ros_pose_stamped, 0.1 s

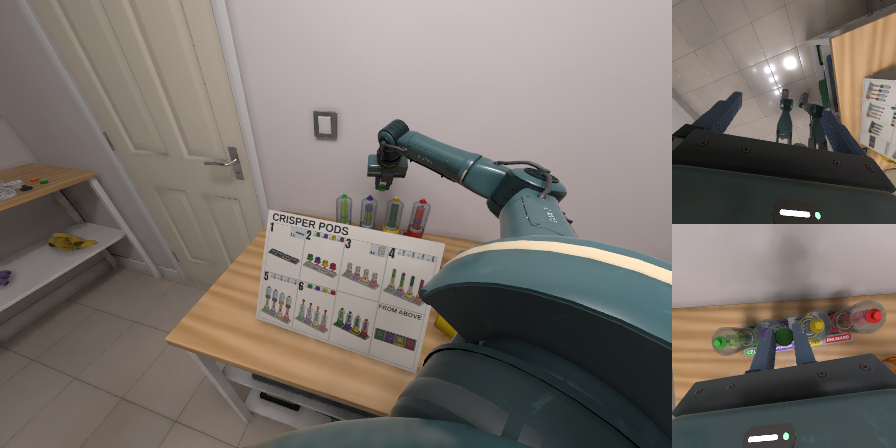R 505 -619 240, 32 -36 -88, -73 -68 1, 24. L 473 236 385, 0 0 -100, 0 -100 0, 110. Base. Head -41 36. Camera 96 -58 571, 61 -53 -58, -66 -75 0
right_pose: {position: {x: 0.5050, y: -0.6185, z: 0.2398}, orientation: {x: 0.888, y: -0.387, z: 0.226, w: 0.102}}
right_gripper: {position: 0.0236}
left_pose: {position: {x: 0.4726, y: 0.2358, z: 0.3849}, orientation: {x: -1.000, y: 0.000, z: 0.000, w: 0.000}}
left_gripper: {position: 0.1100}
base: {forward: 0.0000, left: 0.0000, turn_left: 0.000}
head: {pan: -0.716, tilt: 0.625}

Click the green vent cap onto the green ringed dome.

right_pose: {position: {x: 0.5171, y: -0.6046, z: 0.2658}, orientation: {x: 0.906, y: -0.344, z: 0.231, w: 0.091}}
right_gripper: {position: 0.0139}
left_pose: {position: {x: 0.4725, y: 0.2359, z: 0.3850}, orientation: {x: -1.000, y: 0.000, z: 0.000, w: 0.000}}
head: {pan: -0.718, tilt: 0.625}
